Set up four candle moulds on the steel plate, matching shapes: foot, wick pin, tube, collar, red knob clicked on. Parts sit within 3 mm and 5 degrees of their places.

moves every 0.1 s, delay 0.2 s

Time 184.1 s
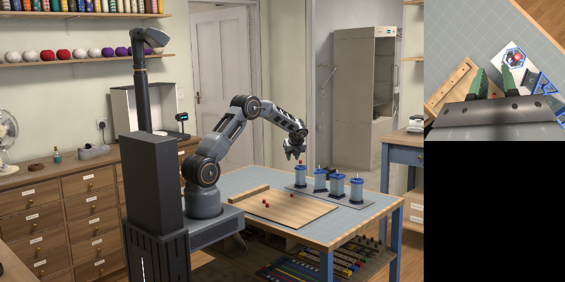C512 R587632724495582557599499510029e530556650

R462517464499496501500
R462518463499495501500
R464520464499495500500
R464523464500495500500
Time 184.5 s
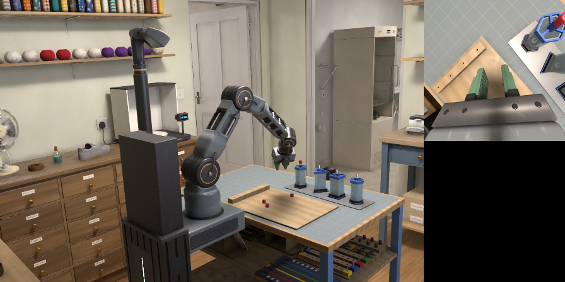C512 R571638708491582557599499516029e521546642

R465524467500496501500
R468528469499496501500
R473530474499497500500
R481529482500498500500
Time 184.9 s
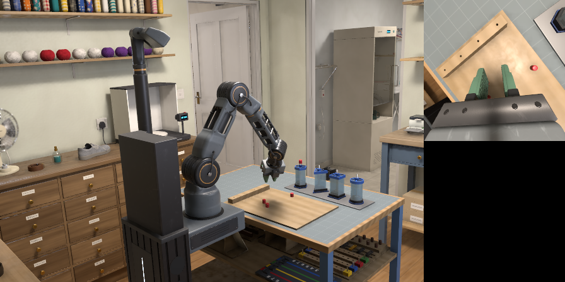C512 R556648693487582556597499523029e517541637

R491524490
R497515496
R499507499
hold
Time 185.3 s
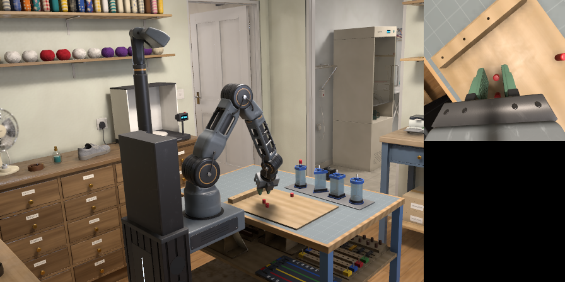C512 R549660686486582556597499525029e521543637

hold
hold
R501508501500499500500
R501515501
R501518501
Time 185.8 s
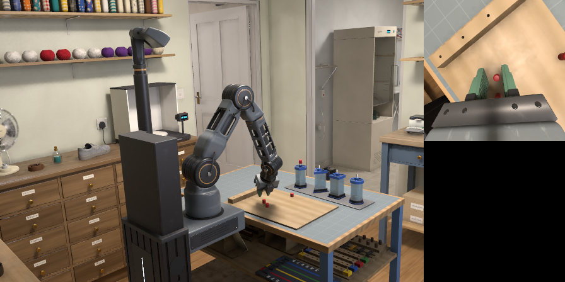C512 R549661686486582556597499525029e523545638

R500514500
R500509500
hold
hold
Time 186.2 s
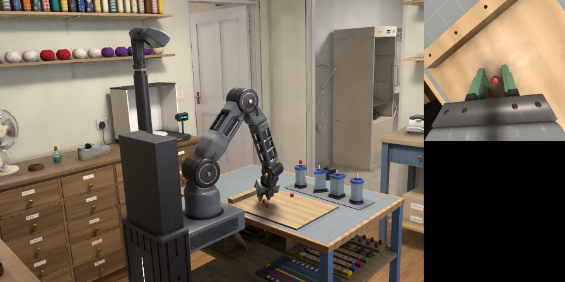C512 R549667687485582555597500526029e526549641

hold
R500500500500500500471
hold
hold
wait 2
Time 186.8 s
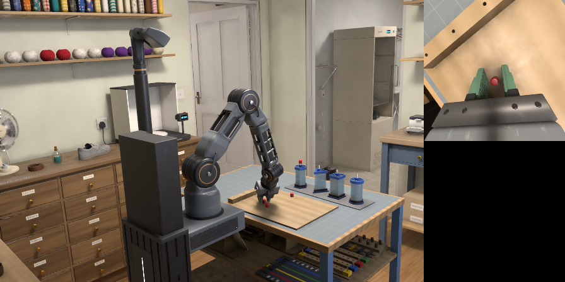C512 R549668687486582555597499526029e527549641

hold
hold
hold
hold
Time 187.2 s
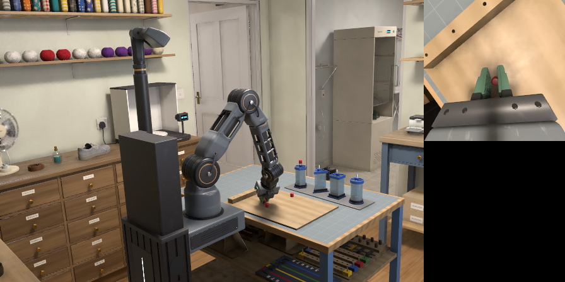C512 R549668687486582555597499526015e527549641

hold
R501490500500501500500
R505479500500502500500
R517472501500505500500
R529470502500508500500
R539471503500510500500
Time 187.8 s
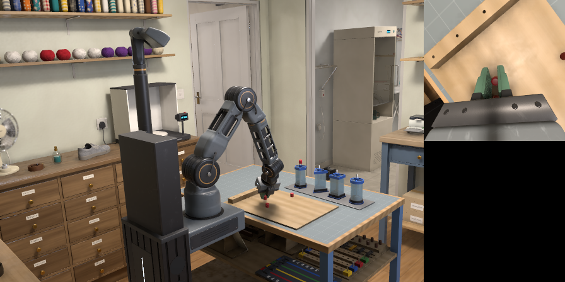C512 R551662687487582556597499524015e524546639

R545473504500511500500
R547476504500512500500
R549478504500512500500
R548481503500512500500
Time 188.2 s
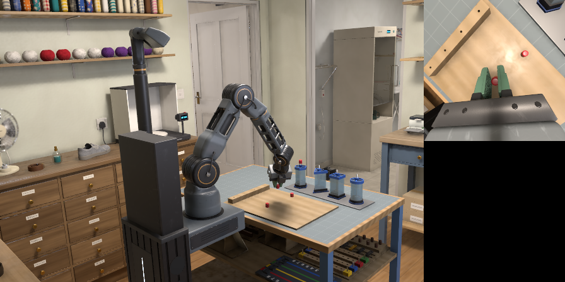C512 R568650688495582557600500509015e522543635

R550482503500512500500
R550482504500511499500
R550483504500510499500
R550484504500510500500
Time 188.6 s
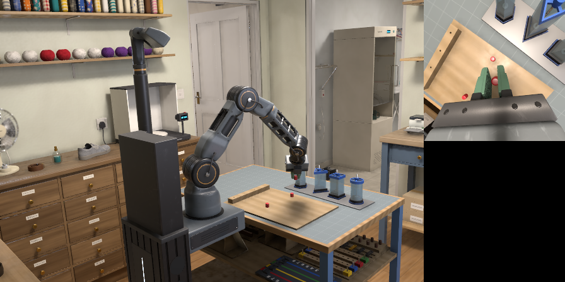C512 R589642689505582557600500491015e526546634

R551484503500510500500
R551485503500510499500
R550487503500510499500
R548491504500509500500
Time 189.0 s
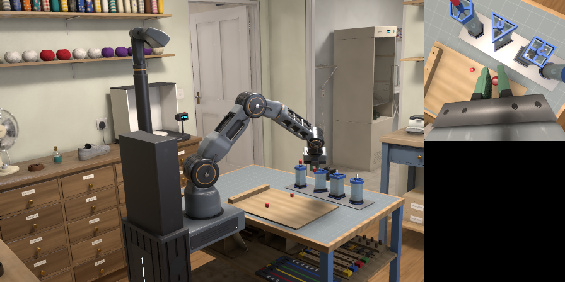C512 R611635690513582555597500477015e533552635

R543495503500508500500
R532502502501506499500
R520507502501503499500
R509508501
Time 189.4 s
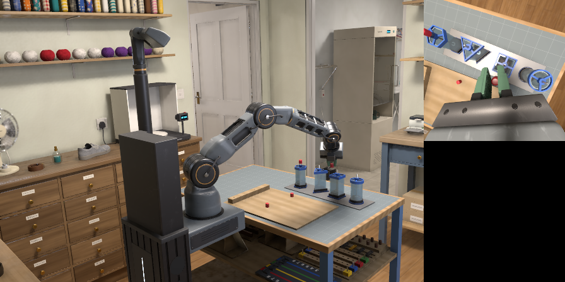C512 R630631692520582553594500465015e543563637

R503505501500501500500
hold
hold
hold
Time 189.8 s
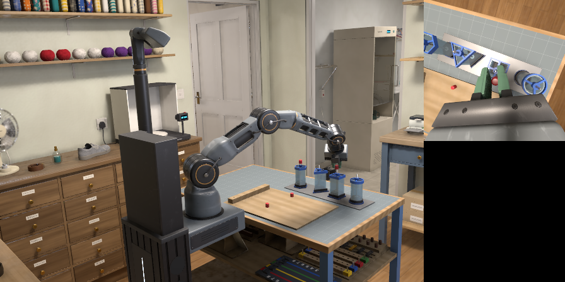C512 R634634692522582553593500463015e546568637

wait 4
R501500501
R501500503
R502501504
R502501505
